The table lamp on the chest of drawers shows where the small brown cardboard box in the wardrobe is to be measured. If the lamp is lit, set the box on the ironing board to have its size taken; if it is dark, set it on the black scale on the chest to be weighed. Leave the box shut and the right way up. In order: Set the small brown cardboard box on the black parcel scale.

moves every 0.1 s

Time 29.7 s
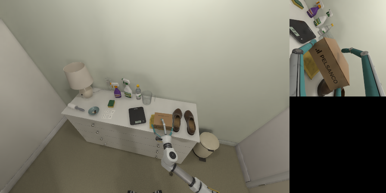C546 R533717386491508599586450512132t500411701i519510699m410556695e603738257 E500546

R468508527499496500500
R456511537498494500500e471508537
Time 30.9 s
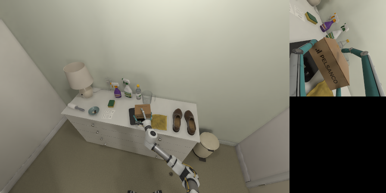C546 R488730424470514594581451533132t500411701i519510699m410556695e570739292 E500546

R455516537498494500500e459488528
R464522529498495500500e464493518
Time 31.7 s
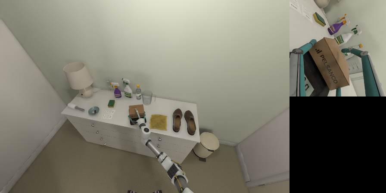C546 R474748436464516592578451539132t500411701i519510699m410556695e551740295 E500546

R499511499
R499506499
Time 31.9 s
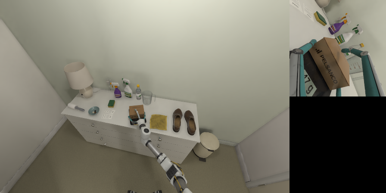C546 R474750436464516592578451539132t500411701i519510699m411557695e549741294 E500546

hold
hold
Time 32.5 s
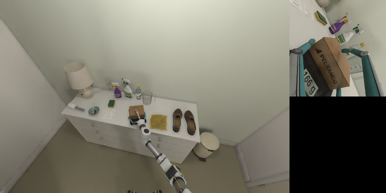C546 R474752436464516592578451539142t500403699i519511699m405561692e548741293 E500546

R499499499t500485494m487506492
Rm494500498
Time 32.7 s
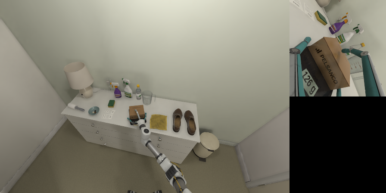C546 R474752436464516592578451539156t500392694i519511699m397566687e548741294 E500546

Rm499496501
Rm502495503
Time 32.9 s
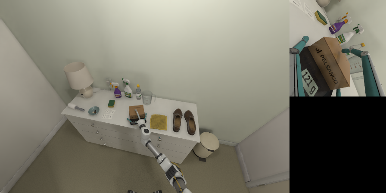C546 R474752436464516592578451539159t500388693i519511699m394564686e548741294 E500546

hold
hold
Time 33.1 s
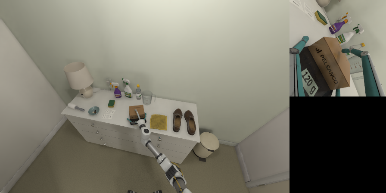C546 R474752436464516592578451539157t500388693i519511699m395561688e548741294 E500546

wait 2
R499497499
hold
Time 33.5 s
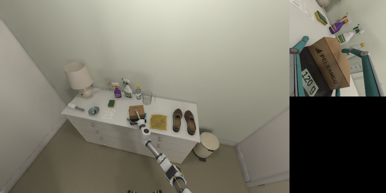C546 R474752436464516592578451539157t500388693i519511699m396561688e548741294 E500546

hold
hold
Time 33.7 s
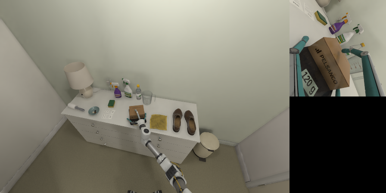C546 R474751436464516592578451539157t500388693i519511699m396561688e549741294 E500546

R501494488
R503491477
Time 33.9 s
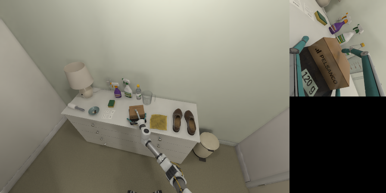C546 R474751435464516592578451539157t500388693i519511699m396561688e549741293 E500546

R504488467e530506489
R504487464
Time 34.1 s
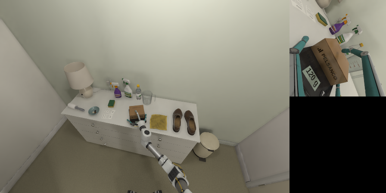C546 R475749430464516592578451539157t500388693i519511699m396561688e554742291 E500546

R504484460
R505481455
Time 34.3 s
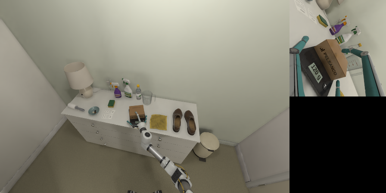C546 R476747424464517592578451539157t500388693i519511699m396561688e559743289 E500546

R506475449e533505480
R507473444e534504479
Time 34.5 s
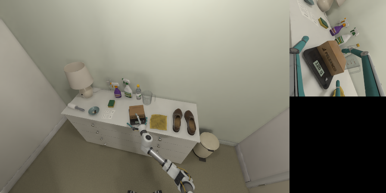C546 R477743416464516592578451539157t500388693i519511699m396561688e565744285 E500546

R508470442e532503479
R507470441e528503478
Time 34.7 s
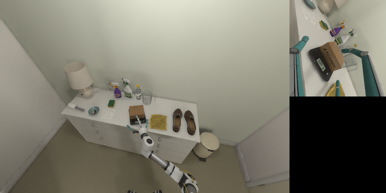C546 R478738406464517592578451539157t500388693i519511699m396561688e570745282 E500546

R507470442e525503478
R507472445e521503479
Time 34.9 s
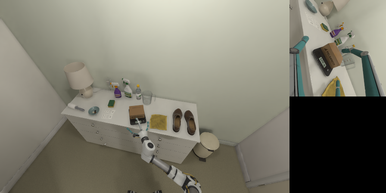C546 R480733396464516592578451539157t500388693i519511699m396561688e575746278 E500546

R504480461e514502485
R502488479e507501492
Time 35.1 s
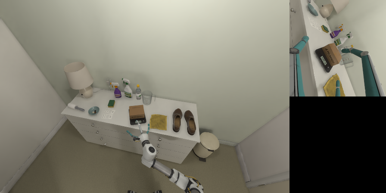C546 R481729388464517592578451539157t500388693i519511699m396561688e577746275 E500546

Re502500497
hold
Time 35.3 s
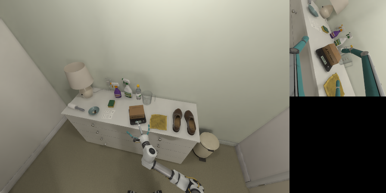C546 R481728387464517592578451539157t500388693i519511699m396561688e578746274 E500546

hold
hold
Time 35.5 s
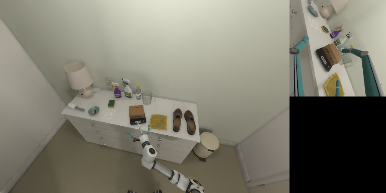C546 R481728387464516592578451539157t500388693i519511699m396561688e578746274 E500546

hold
hold
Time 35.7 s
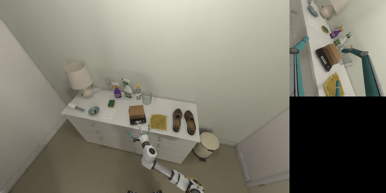C546 R481728387464516592578451539157t500388693i519511699m396561688e578746274 E500546

hold
hold
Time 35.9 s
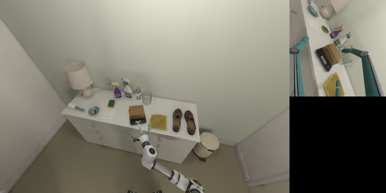C546 R481728387464516592578451539157t500388693i519511699m396561688e578746274 E500546

hold
hold
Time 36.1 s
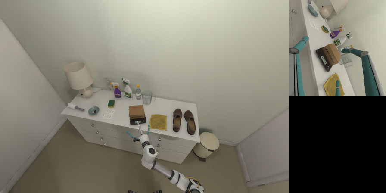C546 R481728387464516592578451539157t500388693i519511699m396561688e578746274 E500546

done
